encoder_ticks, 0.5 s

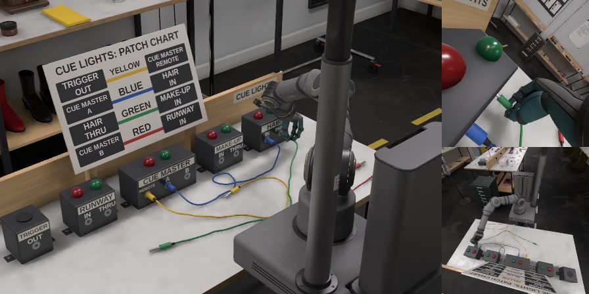R joints 54 68 40 68 95 -57 -76, 519 -360 45, 5 3 -100, 0 -100 -3, 10, tips 13 28 105, 18 52 106, 3 49 105. Torso joints 578. Base. Camera -758 1016 1120, 65 -56 -51, -65 -76 0
2657,2816,2498,2820,3128,1396,1183,10,13,28,105,18,52,106,3,49,105,578,0,0,2048

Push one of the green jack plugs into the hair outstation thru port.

2675,2794,2492,2872,3119,1405,1198,0,14,46,99,17,39,102,4,44,103,578,0,0,2048
